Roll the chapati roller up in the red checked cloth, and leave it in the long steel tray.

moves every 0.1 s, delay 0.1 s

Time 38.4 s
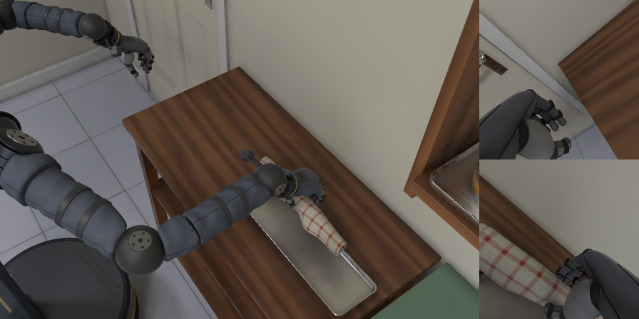C550 R534768437506600505577492563031t516522625i521569626m504568625r488566622l472564609e448714373 L419762559500600500417500445018t515470625i521436626m504436626r488436622l473434609e324721577

R510509458
R506520475
R502523490
R500514498
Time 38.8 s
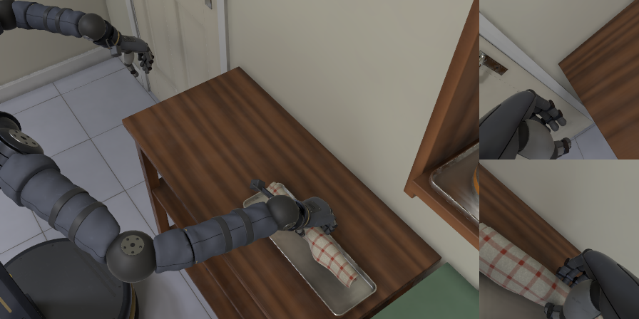C550 R538774422506600504577493563031t516522625i521569626m504568625r488566622l472564609e447715371 L419762559500600500417500445018t515470625i521436626m504436626r488436622l473434609e324721577

hold
hold
hold
hold
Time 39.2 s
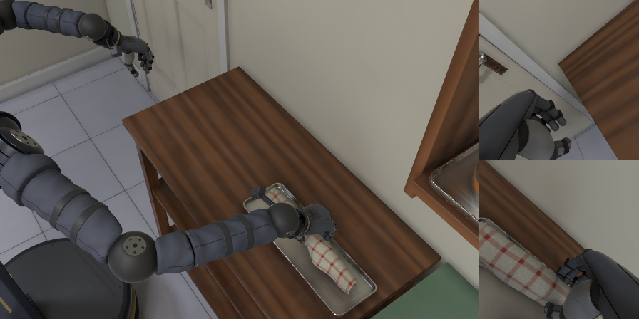C550 R538776422506600504577493563031t516522625i521569626m504568625r488566622l472564609e447715371 L419762559500600500417500445018t515470625i521436626m504436626r488436622l473434609e324721578

R499509500
R497518499
R495519498
R495514497e499498498
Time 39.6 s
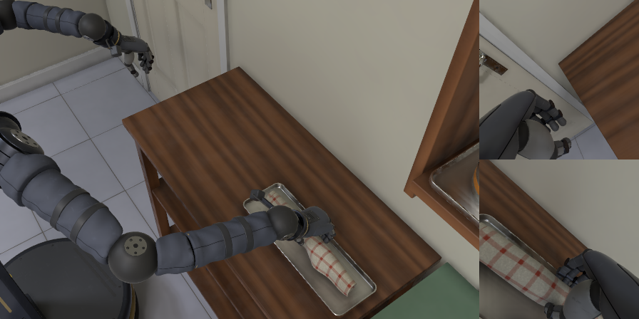C550 R537781422505600504577493563031t516522625i521569626m504568625r488566622l472564609e446717372 L419762559500600500417500445018t515470625i521436626m504436626r488436622l473434609e324721577

R496507497
hold
hold
hold
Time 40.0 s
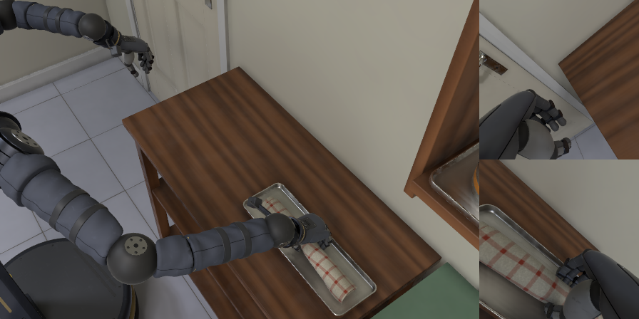C550 R536784421506600504577493563031t516522625i521569626m504568625r488566622l472564609e446716371 L419762559500600500417500445018t515470625i521436626m504436626r488436622l473434609e324721577

R500500501r500497499l501500500
Rt500512497i500496498m500500499r500502500l500505501
R500499500t499498499i500507499m500510500r500511500l499514501
Rt499488500i500514499m500514500r500514500l500517500
Rt499485500i500514500m500515500l500516499
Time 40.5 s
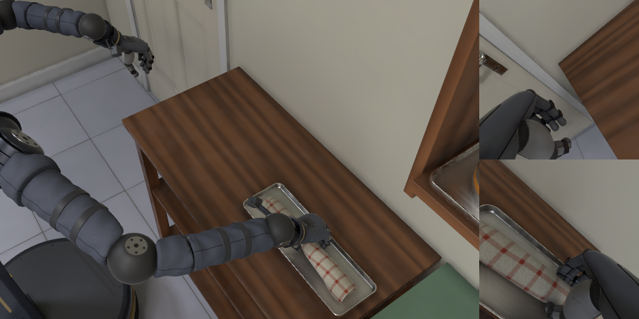C550 R536784421506600504577493563035t516523624i521573625m504573625r488572622l472573611e446716371 L419762559500600500417500445018t515470625i521436626m504436626r488436622l473434609e324721578

Rt500487500m500509500r500510499l501511499
Rt500495500i500503500m500503500
Rr500504500
hold
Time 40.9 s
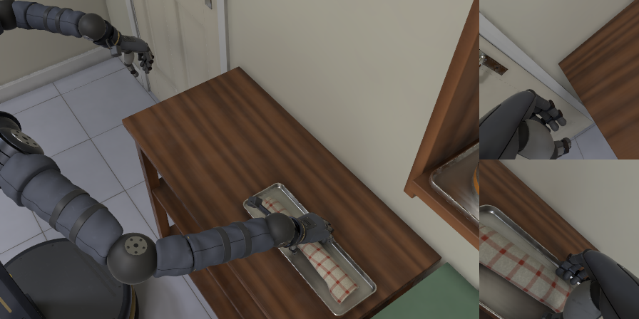C550 R536784421506600504577493563061t515509624i521585625m504584625r488585621l472587610e446716371 L419762559500600500417500445018t515470625i521436626m504436626r488436622l473434609e324721577

hold
R499499500
hold
R500497500
R500485500
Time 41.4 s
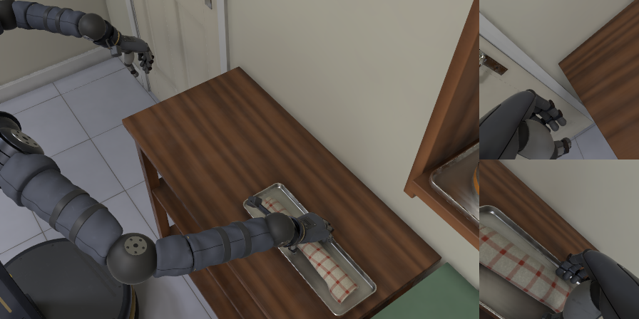C550 R536784421506600504577493563060t515509624i521584625m504584625r488585622l472587610e446716371 L419762559500600500417500445018t515470625i521436626m504436626r488436622l473434609e324721578

R500472500
R499464499
R497463498
R494462496
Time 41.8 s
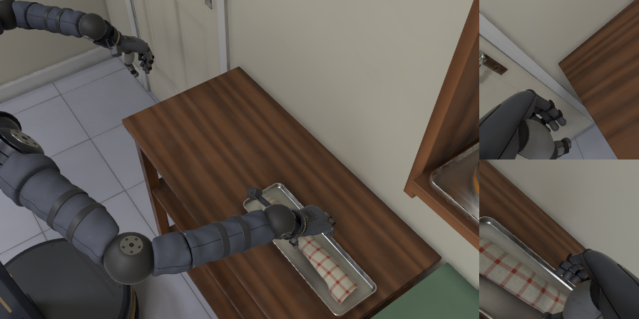C550 R536772421506600504577493563060t515509624i521584625m504584625r488585622l472587610e445710368 L419762559500600500417500445018t515470625i521436626m504436626r488436622l473434609e324721577

R490462494
R486461491
R482460488
R480459487
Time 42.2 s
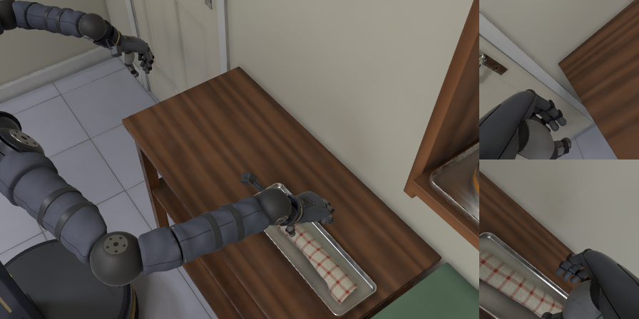C550 R531755418506600504577493563060t515509624i521584625m504584625r488585622l472587610e440698361 L419762559500600500417500445018t515470625i521436626m504436626r488436622l473434609e324721578

R480462488
R487476492
hold
hold
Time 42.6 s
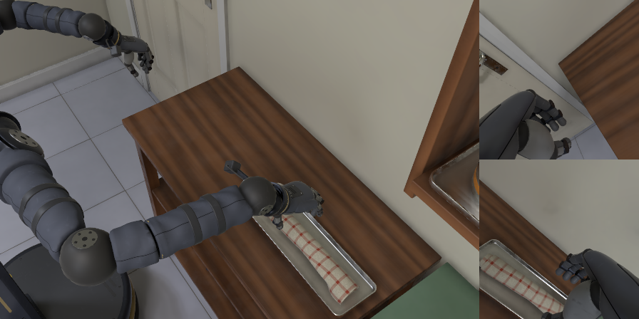C550 R524742413506600504577493563060t515509624i521584625m504584625r488585622l472587610e435689357 L419761559500600500417500445018t515470625i521436626m504436626r488436622l473434609e324721578

hold
hold
hold
R499498500
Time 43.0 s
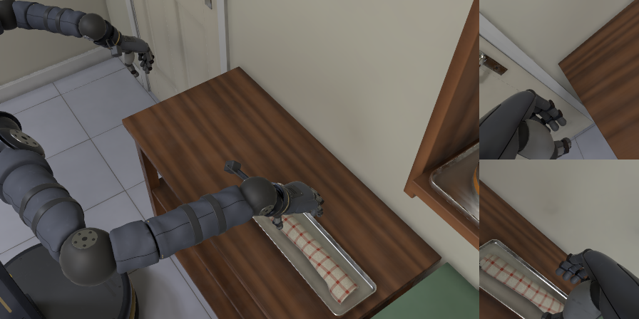C550 R524743413506600504577493563060t515509624i521584625m504584625r488585622l472587610e435690357 L419762559500600500417500445018t515470625i521436626m504436626r488436622l473434609e324721578

hold
hold
hold
hold
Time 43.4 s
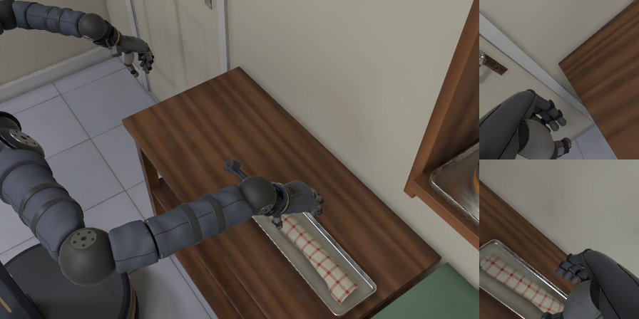C550 R524742413506600504577493563060t515509624i521584625m504584625r488585622l472587610e435689357 L419762559500600500417500445018t515470625i521436626m504436626r488436622l473434609e324721578

hold
hold
hold
hold
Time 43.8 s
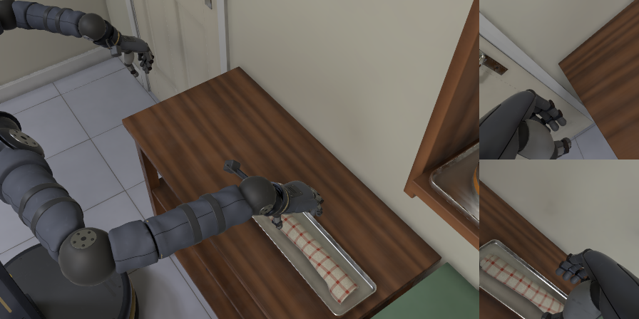C550 R524742413506600504577493563060t515509624i521584625m504584625r488585622l472587610e435689357 L419762559500600500417500445018t515470625i521436626m504436626r488436622l473434609e324721578

hold
hold
hold
hold
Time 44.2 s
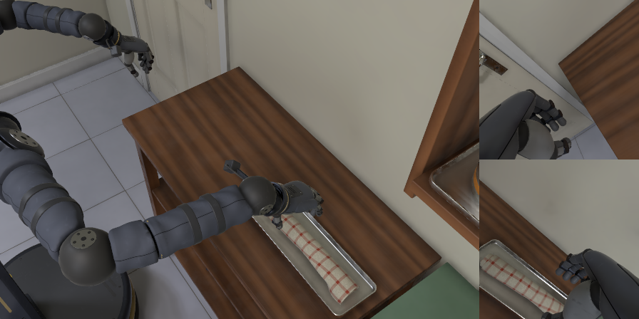C550 R524742413506600504577493563060t515509624i521584625m504584625r488585622l472587610e435689357 L419762559500600500417500445018t515470625i521436626m504436626r488436622l473434609e324721578

done
